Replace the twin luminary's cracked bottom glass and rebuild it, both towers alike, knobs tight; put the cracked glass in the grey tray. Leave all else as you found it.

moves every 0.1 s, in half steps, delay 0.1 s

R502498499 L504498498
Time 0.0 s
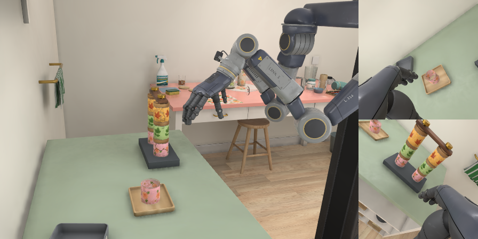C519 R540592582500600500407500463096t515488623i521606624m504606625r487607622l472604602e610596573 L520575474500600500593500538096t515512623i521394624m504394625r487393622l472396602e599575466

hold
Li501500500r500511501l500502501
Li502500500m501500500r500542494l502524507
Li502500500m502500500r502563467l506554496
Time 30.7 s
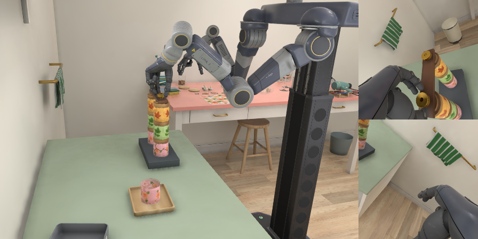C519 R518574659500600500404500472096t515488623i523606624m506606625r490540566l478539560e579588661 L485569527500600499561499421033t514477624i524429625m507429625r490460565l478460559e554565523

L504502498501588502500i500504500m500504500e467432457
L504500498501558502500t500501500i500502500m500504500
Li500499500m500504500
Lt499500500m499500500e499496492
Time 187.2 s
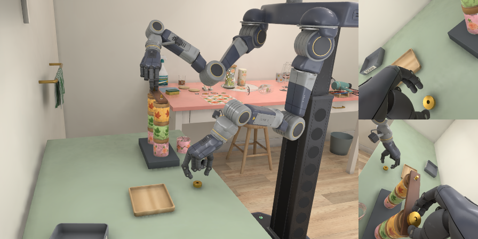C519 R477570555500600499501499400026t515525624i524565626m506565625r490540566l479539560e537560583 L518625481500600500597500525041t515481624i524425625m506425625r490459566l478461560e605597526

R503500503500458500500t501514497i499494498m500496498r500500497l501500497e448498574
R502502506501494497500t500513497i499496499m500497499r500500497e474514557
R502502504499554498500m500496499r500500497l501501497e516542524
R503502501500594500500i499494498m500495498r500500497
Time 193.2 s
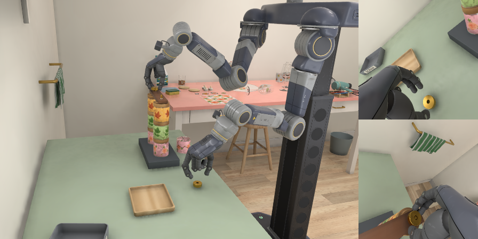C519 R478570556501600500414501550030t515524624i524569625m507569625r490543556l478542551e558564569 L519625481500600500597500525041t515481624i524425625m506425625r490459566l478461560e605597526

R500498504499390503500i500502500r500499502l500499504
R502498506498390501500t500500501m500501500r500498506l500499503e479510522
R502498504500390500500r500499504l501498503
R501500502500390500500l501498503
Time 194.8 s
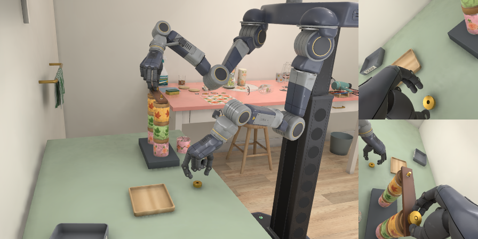C519 R477570556500600500464500407022t514529624i524566625m506565625r490540563l479539557e544565581 L518625481500600500597500525041t515481624i524425625m506425625r490459566l478461560e605597526

R503500501500600500500i499494498m500495498r500500497l500500498
R503500501500600500500
R503500501501600502500r500501497l500501498
R503500501503600501500
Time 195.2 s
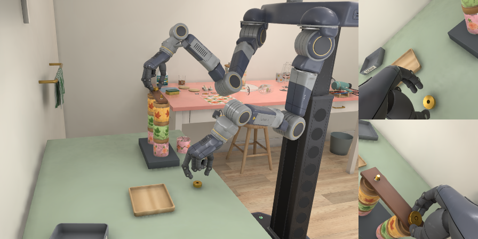C519 R478571556501600499410500457022t513529624i524566625m506565625r490540559l479539554e556571577 L519625481500600500597500525041t515481624i524425625m506425625r490459566l478461560e605597526

R501500502502600499500
R500500500502600499500t505511498r500501499l500501499
R502498499502600499500e494454466
R501498502500598500500
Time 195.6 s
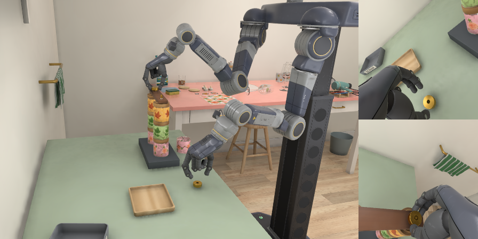C519 R478571556500600500405500530022t512529624i524565625m506565625r490541557l479540552e560567572 L519625481500600500597500525041t515481624i524425625m506425625r490459566l478461560e605597526

R501498502501566502500t507511498r499501499l500501499
R501498502503526501500
hold
hold
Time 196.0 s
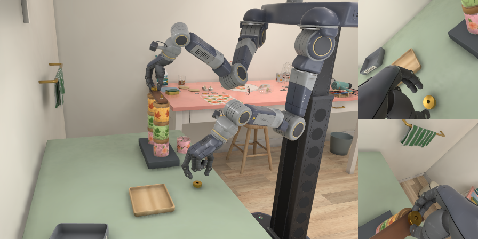C519 R478571556500600500429500571022t512529624i524566625m506565625r490542556l478542551e557560567 L518625481500600500597500525041t515481624i524425625m506425625r490459566l478461560e605597526

Rt507510498i499495499m500496499r500501500 L501510502
R501500502500498500500t503504499i500498499m500498499 L498522501t500496500i500504500m500504500
R501498502500500500500t500499500i500501500m500501500r500499500 L500532500500498500500i500501500m500502500
R501494502r500499500 L501536502t501491499i500503500m500504499r500500498l501500498
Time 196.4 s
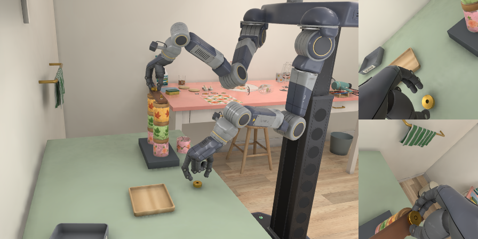C519 R478571556500600500429500570022t513529624i524566625m506565625r490543556l478542551e557560567 L518627480500600500597500525040t515481624i524426625m506426625r490459566l478461560e606597526

R501486502500502500500t500499500i500502500m500502500 L502530504t500498500i500501500m500501500r501500500l501500500
R502476504t500498500i500503500m500503500 L501520502t500494499i500504500m500504499r500500499l500500499
R504466509499496503500t501493500i500506500m500506500r500500501l500499501 L503508501t500502500i500501500m500501500r500500501l500500501
R507464517499490503500t502492500m500506500r500498503 L503502501
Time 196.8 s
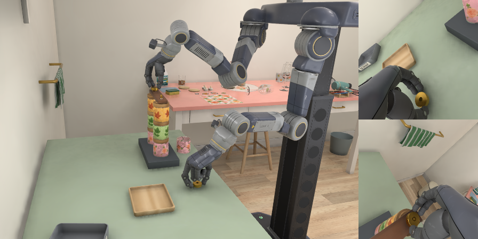C519 R478568556500600501429499571026t512527624i524568625m506568625r490542556l478542551e556558567 L518634481500600501597499526030t515475624i524429625m506429625r490460565l479461559e608597526

R511480530500480506500i500504500m500505500r500499506l501498505
R513500547500468511500l501499503
R517514562500456515500r500500503l501499505
R520520574501448517500t501500500r500500502l500499504
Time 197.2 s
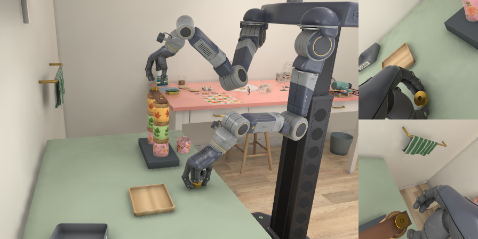C519 R479564562495600500419496559040t514519624i524574625m506574625r490541561l478540555e559564569 L518635480500600501597500526032t515477624i524429625m506430625r490459566l479461560e608597526

R522520580501444519500r500500502l500499504
R521518582501444519500r500500502l500500502
R521520582501444519500r500500502
R521520582501442519500r500500502e527554575
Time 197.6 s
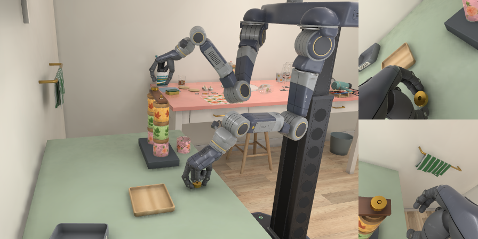C519 R483568578482598495404483522040t515519624i524574625m506574625r490540564l478539559e567582583 L518634480500600500597500526032t515477624i524429625m506430625r490459566l479461560e608597526

R521518580500442520500
R522518580500442520500
R522520578501442519500
R521520576501444517500
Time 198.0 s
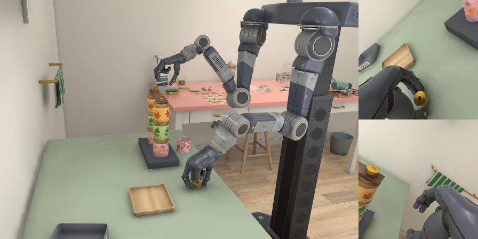C519 R487573595472595486407469479040t515519624i524574625m506574625r490540566l478539559e572592601 L518635481500600500597500526032t515477624i524429625m506430625r490459566l479461560e608597526

R519516566500450515500
R515512552499458513500
R510508535498470512500
R507504521499482507500
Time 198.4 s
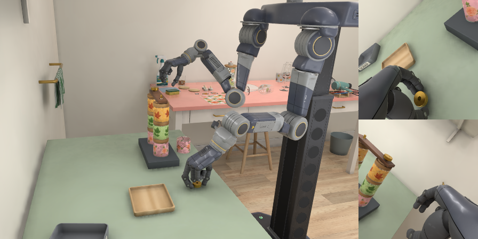C519 R490576610468591475425459448040t515519624i524574625m506574625r490540566l478539559e569594609 L518634481500600500597500526032t515477624i524429625m506430625r490459566l479461560e608597526

hold
hold
hold
hold
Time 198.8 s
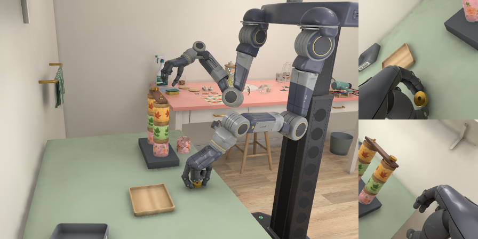C519 R491577612467590472431457442040t515519624i524574625m506574625r490540566l478539559e567594610 L518634481500600500597500526032t515477624i524429625m506430625r490459566l479461560e608597526

Lt500497500i500503500m500503500
Lt500496500i500504500m500504500
Li500504500
Lt500497500i500504500m500504500
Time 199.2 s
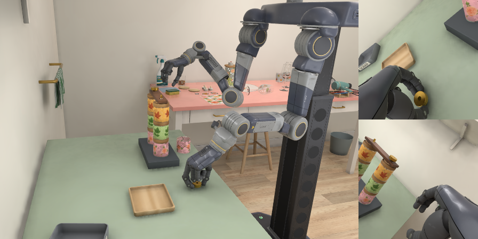C519 R491577612467590472431457442040t515519624i524574625m506574625r490540566l478539559e567594610 L518635481500600500597500526027t515474624i524432625m506432625r490459566l479461560e608597526

Lt500497500i500504500m500499500
Lt500502500i500505500
Lt500496499i499501499m500502499
Lt501490498i499503499m500505499r500500497l500500497
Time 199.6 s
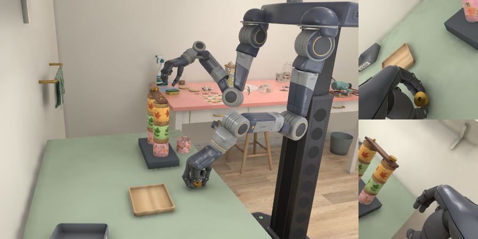C519 R491577612467590472431457442040t515519624i524574625m506574625r490540566l478539559e567593610 L518634481500600500597500526025t515474624i524436626m506432625r490459566l479461560e608597526

L503496501t501491498i499501499m500504499l501500497
L501486502t500494499m500502500r500500497
L501474502t500494498i500503499m500503499r500500497l501499498
L497454508500494500500t500492498i500504499m500504499l501500498
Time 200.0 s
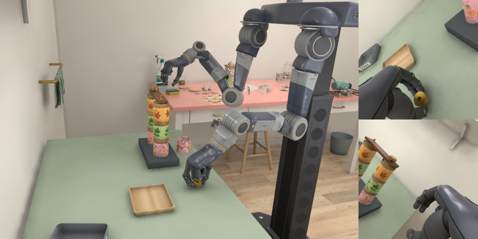C519 R491577612467590472431457442040t515519624i524574625m506574625r490540566l478539559e567594610 L518633481500600500597500526023t515472624i523434625m506434625r490460563l479461557e608597526

L491436515500488500500i500505499m500505498r500500497l500500498
L481422527500478500500t501490498i499505499m500506498r500500497l500500498
L473414539500470500500t501489497i499505499l500500498
L470410547500464500500t501488497m500506498r500499497l500499498e446488516
